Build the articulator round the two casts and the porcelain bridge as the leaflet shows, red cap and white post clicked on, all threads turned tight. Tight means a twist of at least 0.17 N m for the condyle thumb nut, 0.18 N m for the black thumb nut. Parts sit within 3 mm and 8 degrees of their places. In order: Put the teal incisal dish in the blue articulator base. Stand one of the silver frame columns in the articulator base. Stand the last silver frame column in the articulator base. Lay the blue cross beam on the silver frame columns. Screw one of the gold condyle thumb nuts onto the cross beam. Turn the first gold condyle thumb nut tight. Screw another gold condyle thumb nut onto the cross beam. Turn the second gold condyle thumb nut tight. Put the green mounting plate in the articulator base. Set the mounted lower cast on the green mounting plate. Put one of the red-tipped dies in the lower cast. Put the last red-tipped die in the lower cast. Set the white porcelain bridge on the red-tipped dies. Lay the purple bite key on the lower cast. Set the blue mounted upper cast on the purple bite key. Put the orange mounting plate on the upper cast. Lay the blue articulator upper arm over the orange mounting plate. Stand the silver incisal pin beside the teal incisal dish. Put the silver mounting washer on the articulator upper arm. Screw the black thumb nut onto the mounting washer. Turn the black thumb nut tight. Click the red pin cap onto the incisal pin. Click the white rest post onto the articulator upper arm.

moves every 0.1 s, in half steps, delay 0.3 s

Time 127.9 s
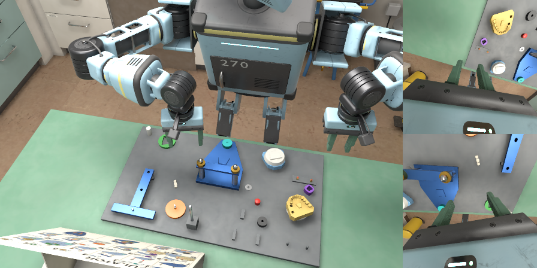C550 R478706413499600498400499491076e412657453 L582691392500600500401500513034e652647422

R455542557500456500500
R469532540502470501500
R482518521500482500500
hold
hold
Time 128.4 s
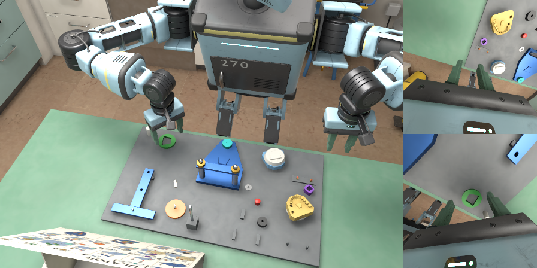C550 R463721431499600499417499444076e398665473 L582691392500600500401500513034e653647422

hold
hold
hold
R502508501502502501500
R503520499
R501530498500504500500
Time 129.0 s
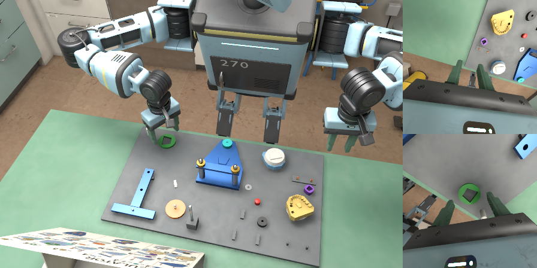C550 R461723434499600499422499437076e397666477 L582691392500600500401500513034e652647422

R500532500
R500526500
R500516500
hold
hold
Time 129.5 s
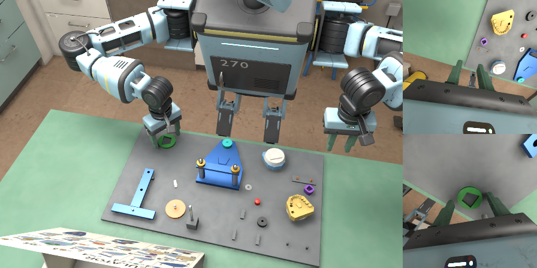C550 R461730434499600499421499439076e397668476 L582691392500600500401500513034e652647422

R500500500500500500476
hold
hold
hold
hold
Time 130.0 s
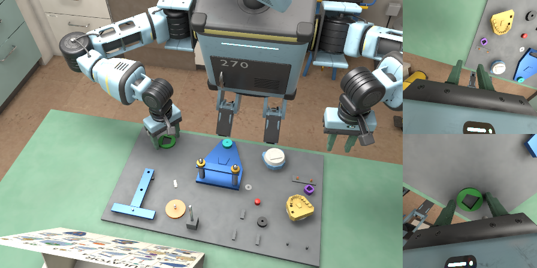C550 R461731433499600499421499439063e397669476 L582691392500600500401500513034e652647422

R500500500500500500494
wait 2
R500496500
R503492499500502500500
R508488496500508500500
R518486491500518500500
R536486482500536500500
R551486473502554501500e531492439
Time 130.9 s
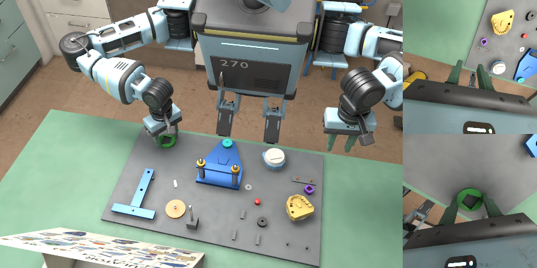C550 R461730433499600499420499440057e397669476 L582691392500600500401500513034e652647422

R564488467502568501500e544492426
R572488463500576500500e550496426
R575488464498578499500e554498429
R575490464498578499500e557498433
R574490462500580500500e560498436
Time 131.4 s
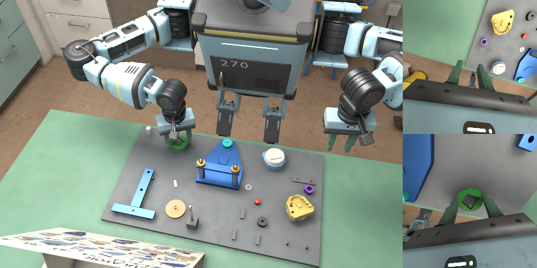C550 R474726427499600500402499481057e404668463 L582691392500600500401500513034e652647422

R574488462500580500500e562498441
R574490464500578500500e562498447
R571494465500576500500e562498454
R559500469500564500500
R546508477498550499500
